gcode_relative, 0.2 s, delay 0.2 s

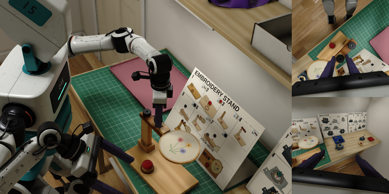R 461 -383 345, 76 7 -64, 9 -100 0, 128. L 510 -20 238, -2 2 -100, -12 99 2, 42. Base. Camera 621 -1086 1275, -11 75 -65, 99 14 0

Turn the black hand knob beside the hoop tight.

T2 G91 G1 X-0.2 Y0.0 Z-0.3 A0.5 B-0.5 C22.6 S41.5
